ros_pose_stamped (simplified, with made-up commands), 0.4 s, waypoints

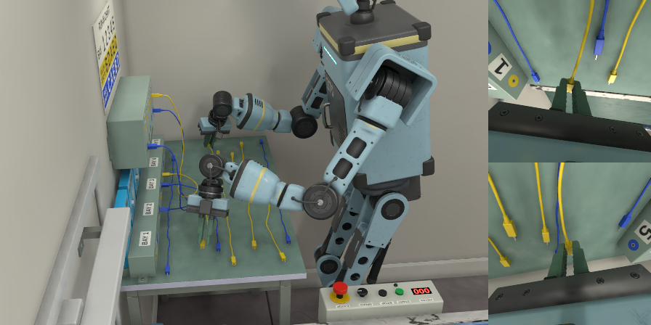R 477 -339 54, 26 -37 -89, 94 31 15, 12. L 507 308 62, 18 42 -89, -96 27 -7, 11. Base. Camera 489 1644 982, -6 -89 -46, -100 8 -2
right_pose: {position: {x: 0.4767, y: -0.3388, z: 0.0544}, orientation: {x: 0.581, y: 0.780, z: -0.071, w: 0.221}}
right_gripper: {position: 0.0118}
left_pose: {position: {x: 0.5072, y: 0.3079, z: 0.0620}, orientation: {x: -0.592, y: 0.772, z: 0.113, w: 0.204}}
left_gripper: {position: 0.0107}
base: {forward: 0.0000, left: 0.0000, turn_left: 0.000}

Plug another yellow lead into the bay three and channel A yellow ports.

right_pose: {position: {x: 0.4583, y: -0.2921, z: 0.0743}, orientation: {x: 0.426, y: 0.860, z: 0.022, w: 0.280}}
right_gripper: {position: 0.0000}
left_pose: {position: {x: 0.4911, y: 0.2997, z: 0.0899}, orientation: {x: -0.429, y: 0.865, z: 0.027, w: 0.260}}
left_gripper: {position: 0.0000}
base: {forward: -0.0005, left: -0.0001, turn_left: 0.000}
